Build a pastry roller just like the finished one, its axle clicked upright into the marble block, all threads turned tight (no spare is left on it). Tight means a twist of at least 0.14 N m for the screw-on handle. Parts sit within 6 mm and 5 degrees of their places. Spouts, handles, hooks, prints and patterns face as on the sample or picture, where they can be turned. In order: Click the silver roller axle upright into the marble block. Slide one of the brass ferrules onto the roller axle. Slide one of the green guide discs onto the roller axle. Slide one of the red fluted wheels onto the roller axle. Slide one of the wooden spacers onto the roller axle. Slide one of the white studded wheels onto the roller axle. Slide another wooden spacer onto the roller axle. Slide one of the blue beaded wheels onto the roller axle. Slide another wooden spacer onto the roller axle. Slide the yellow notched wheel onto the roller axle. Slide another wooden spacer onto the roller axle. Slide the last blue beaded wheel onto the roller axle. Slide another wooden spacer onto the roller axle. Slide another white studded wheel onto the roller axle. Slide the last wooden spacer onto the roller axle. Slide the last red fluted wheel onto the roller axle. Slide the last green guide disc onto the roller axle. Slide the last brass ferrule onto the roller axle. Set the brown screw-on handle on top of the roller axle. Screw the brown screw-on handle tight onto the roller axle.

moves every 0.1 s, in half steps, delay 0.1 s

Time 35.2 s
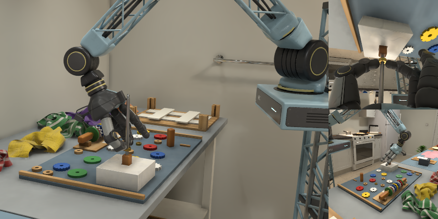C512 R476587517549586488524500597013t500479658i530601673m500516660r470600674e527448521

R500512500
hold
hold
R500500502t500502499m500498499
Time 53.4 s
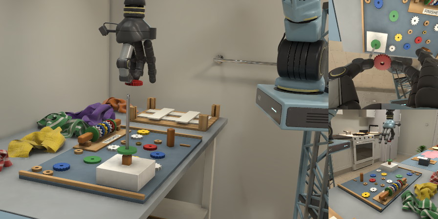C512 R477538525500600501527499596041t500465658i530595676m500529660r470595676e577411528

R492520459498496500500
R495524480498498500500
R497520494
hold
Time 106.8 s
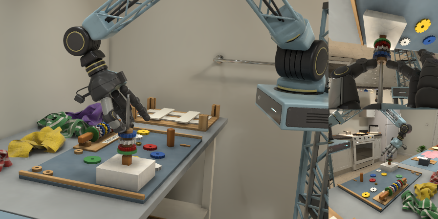C512 R475572518548587488524500597021t500473658i530601673m500517660r470600674e537450505

Rt500499500m500501501
R496498503m500502500
R479494507t500498500i500504498m500504500r500504498
R457490512t500495500i500514492m500508500r500514492e473522508
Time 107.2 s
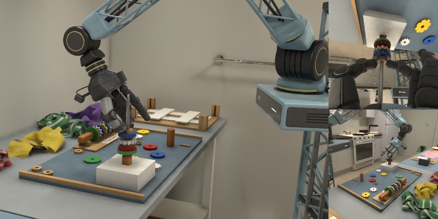C512 R475572518548587488524500597022t500473658i530601673m500518661r470600674e537450505

R430482518t500492500i500516490m500511499r500518488e458534516
R411478525500498500500t500490502i500516489m500512499r500516489
R410488537501494504500t500489508i500511491m500512503r500512491
R420506548499490508500t500489512i500508494m500512509r500508494
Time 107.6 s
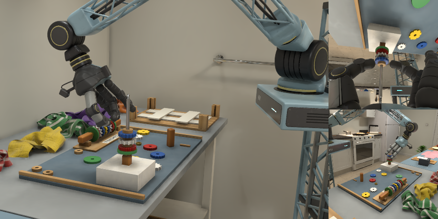C512 R461569522548587489524499597039t500466658i530616664m500528660r470616664e529456509

R436528559500484516500t500491511m500509510
R449546570501480522500t500496506i500503498
R471552569501476524500t500499501m500502503e496506501
R491552566501474524500t500501498
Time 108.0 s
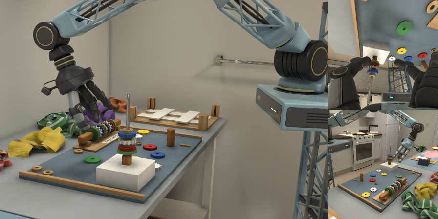C512 R446574534541591494513501599063t500454670i530624657m500541670r470624657e521462515

R520550558502474526500t500501498
R547546550500474526500t500502498i500502498
R576542540500474526500r500500499
R594540533499476524500
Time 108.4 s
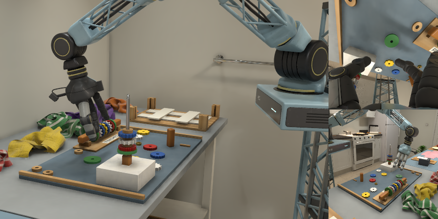C512 R449585546525597500493502600064t500455670i530623659m500542671r470624657e525458514

R603538530497476525500r500501499e559426506
R603540528497476523500r500503497
R588542526499478520500r500503497
R565544519500484514500r500505496
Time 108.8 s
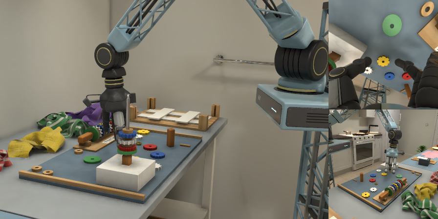C512 R469594553507600500475502597062t500457669i530623659m500542671r470621660e536442517

R538542511501492508500r500503497
R515536504500496502500
R504520501r500504496
R500506500r500503497
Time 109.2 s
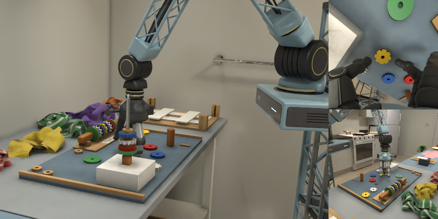C512 R478603556500600500467500594062t500457669i530623659m500542671r470621661e536439522

hold
hold
R500512500t500501497i500502498m500498497r500505495
R500524498t500504492m500495492r500505495
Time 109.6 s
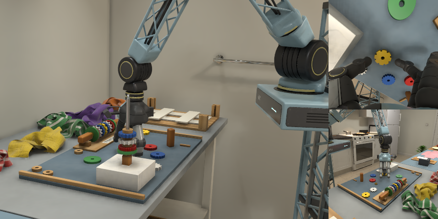C512 R478603556500600500467500594062t500457669i530623659m500542671r470619662e535440522

R498526498
R498518500t500503494m500495492
R502512500t500502497m500495496
R502508500t500501498m500495497
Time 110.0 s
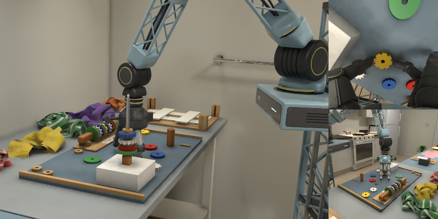C512 R478608556500600500467500594051t500461661i530622659m500536662r470619662e532442523

R500504500t500501498m500496499
Rt500502499m500495500
Rt500503500m500501500
R500500500t500500501
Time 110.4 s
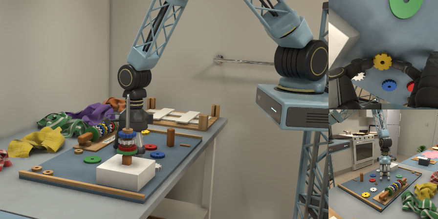C512 R478609556500600500467500594044t500463657i530622659m500531660r470619662e531443523

R500498500t500501501i500502498m500497499r500505496
Rt500502500i500499501m500494498r500502498
R500494500t500502500i500497503r500499501
R500492500i500496503r500497502
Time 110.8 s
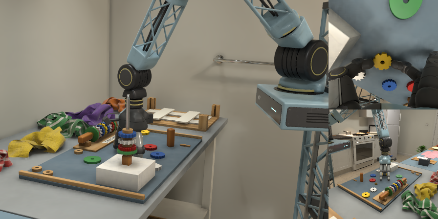C512 R478609555500600500467500594042t500464658i530621661m500529659r470619662e531443523

R500488500t500503499i500496503m500496499r500498502
R500482500i500495504m500495499r500497502
R502468500i500492506r500493505
R502452500t500505498i500492506m500493498r500492505e533474491
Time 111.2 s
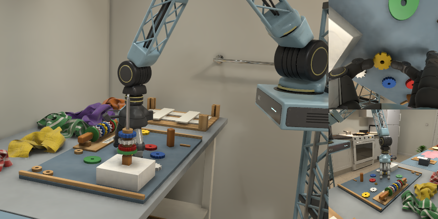C512 R478606555500600500467500594041t500464658i530616665m500529659r470616665e533441523

R500426502r500492505e549462491
R500404500500500500500i500496503r500492505e562450493
R500394498500502500500r500492505e568446497
R499394494500504500500i500499501r500492504e568452497
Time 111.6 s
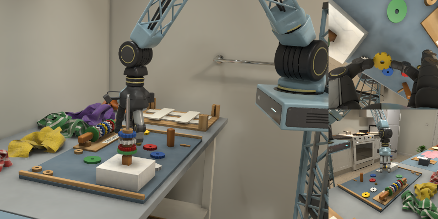C512 R478588555499600500467500595041t500464658i530609670m500529660r470606671e543433522

R498398482500510498500
R498400472502516498500r500496502
R497402462502522500500r500495502
R497406452500526500500
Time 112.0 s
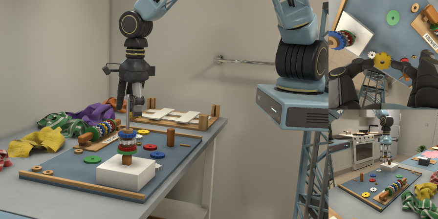C512 R477566551500600500476500597041t500464658i530606671m500529660r470599675e558423521

R497406448500528498500
R496408446500528498500
R496416440500530498500e551492477
R497428436500530500500e542500470
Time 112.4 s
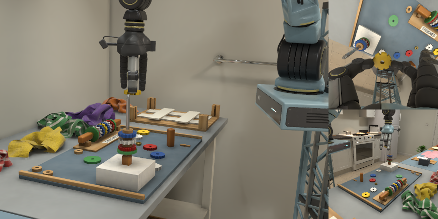C512 R477546540500600500497500600041t500464658i530606671m500529660r470595676e572417519

R495458422500530500500
R494484414500528498500
R493504422500522498500
R496514440500516500500
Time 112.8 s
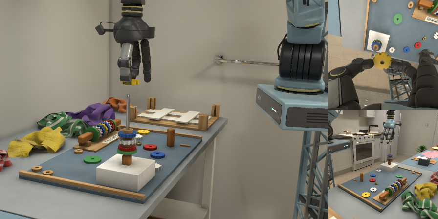C512 R476539524500600500518500598041t500464658i530606671m500529660r470595676e579419511

R499520466
R500522488500504500500
R498514498
hold
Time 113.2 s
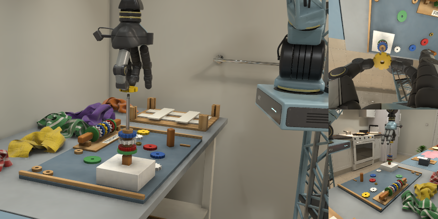C512 R476543517500600501524499597041t500464658i530606671m500529660r470595676e579422505

hold
hold
R500502502
R500504502
R500510502
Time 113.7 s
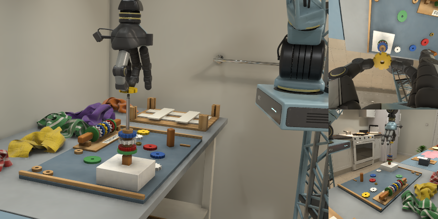C512 R476543517500600500524500597041t500464658i530606671m500529660r470595676e579423505

R500516500
R500524500
R500528500
R500528500499496496500
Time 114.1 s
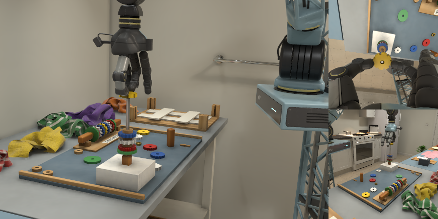C512 R476547517500600500524500597041t500464658i530606671m500529660r470595676e577424504

R500528502499492490500
R496530503498486482500
R496532501498482474500
R496534501498478472500e430546488
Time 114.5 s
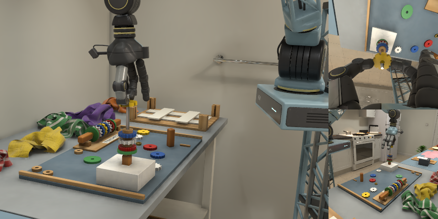C512 R476554517510600500516498599041t500464658i530606671m500529660r470595676e571427503

R496536501498478470500e430550488
R496536501498478470500
R494534501498478472500
R496532501498480472500
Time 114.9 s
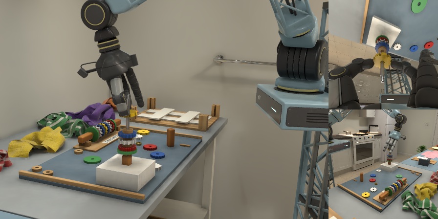C512 R475561517531595503499497600041t500464658i530606671m500529660r470595676e556437501

R496532501500480472500
R496530501499484478500
R498524500498488484500
R500518500499494490500
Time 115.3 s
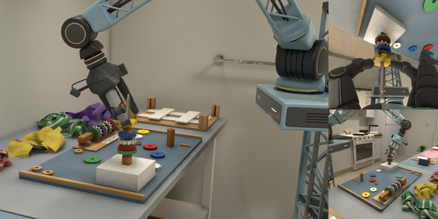C512 R475567517547588507486499599041t500464658i530606671m500529660r470595676e543448500

R500518500499496496500
hold
hold
hold
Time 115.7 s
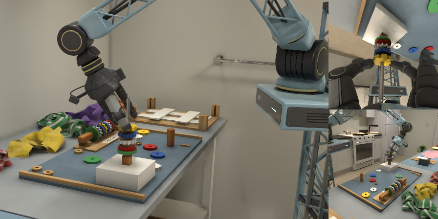C512 R475570517549587508483500599041t500464658i530606671m500529660r470595676e540452500

R500500500
Rt500503499m500494498
Rt500501499i500501500m500498499
R500498500t500500501m500501500
Rt500499501
R496496501t500499502i500500501m500502500
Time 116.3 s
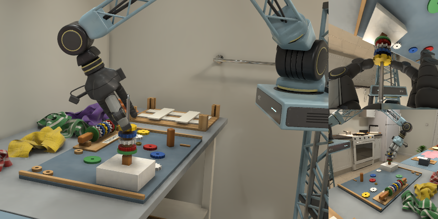C512 R475570517549587508483500599041t500464658i530606671m500529660r470595676e540452500

R479492497t500496506i500507496m500506502r500511494
R461488495500502500500t500496507i500511492m500509506r500517491
R443486500502506502500t500497505i500508494r500517491
R437490509503510504500t500499500i500512490r500515490e465532511
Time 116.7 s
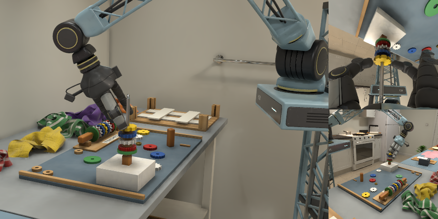C512 R471568517549587508484500599050t500461663i530610669m500534662r470603672e538453501

R447502524503520508500t500501497i500509492m500501501r500514490
R461516538505528509500i500511491r500511491
R470524549506532511500t500500498i500508493
R473528550506534513500t500499500i500507494r500502498
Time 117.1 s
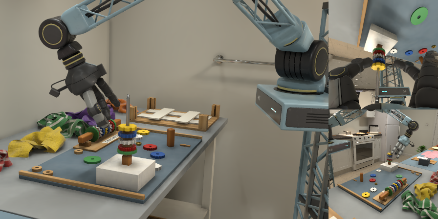C512 R459568521546589505497496600055t500460664i530617663m500539666r470623659e531459504

R472528548508534513500
R475526550508534513500i500502498r500503497
R475528550508532513500r500505496
R475526550508532513500e487512506
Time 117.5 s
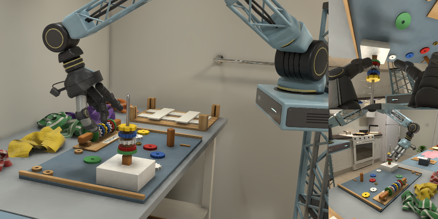C512 R453575531539592499523492597056t500459663i530624657m500539666r470621660e527461507

R472526548508534513500e486514504
R472528548508534513500e487514506
R474528548506532513500e487514506
R474528548506532513500r500502498
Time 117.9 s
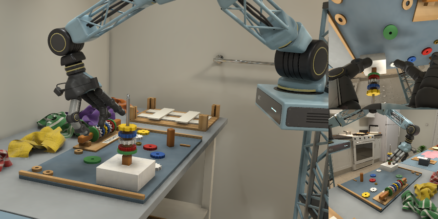C512 R447581542529595495547490587056t500459664i530624657m500539666r470623658e524464509

R474526548508534513500
R475528550508534513500
R474528548508532513500
R472528548508532513500
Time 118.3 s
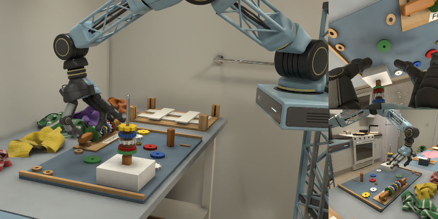C512 R441587552519598494568491572056t500459664i530624657m500539666r470623659e520467511

R472526548508534515500
R474528548508534515500
R476528546508532513500e488528498
R474528544508532511500
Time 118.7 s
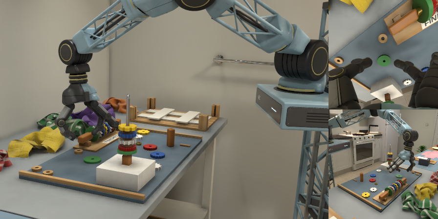C512 R435593563508600496585495552056t500459664i530624657m500539666r470623659e517471512

R479534537508526511500
R484538529505520509500
R492538515
R497532506502504502500
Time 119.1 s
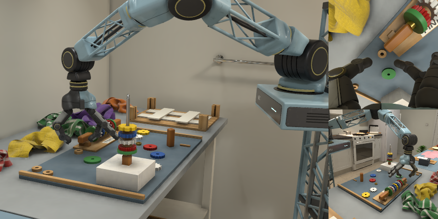C512 R430600571501600499594499534056t500459664i530624657m500539666r470623659e514478513

R498516502
hold
R500500500
hold
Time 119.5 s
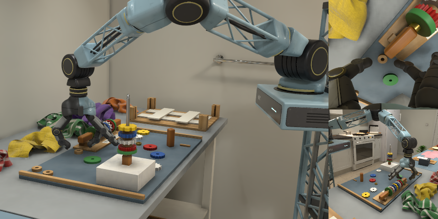C512 R429605572500600500595500533056t500459664i530624657m500539666r470623659e513480513

Rt500502497m500498497r500502498
R502504498t500505494m500495494
R502510498m500495495
R500512498m500495497
R500512498m500496500
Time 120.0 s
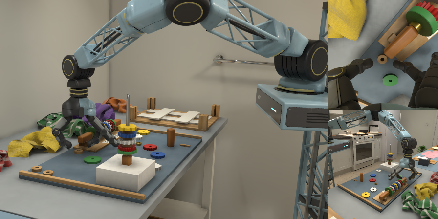C512 R430606571500600500594500533047t500463659i530624657m500534661r470622659e513481513

R500510498t500501500m500495500
R500508500t500502501m500495500
R500506500t500503501m500495500
R500506500m500495500
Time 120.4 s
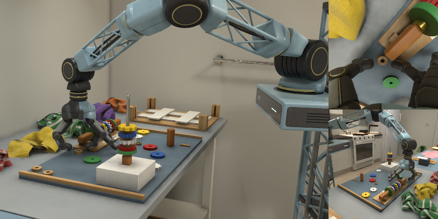C512 R430608571500600500594500533041t500465657i530624657m500529660r470622659e512482513

R500506500t500505500m500495500
R500504500t500506500m500495500
R500504500m500495500e499506496
R500504500t500504500m500495500e499508496
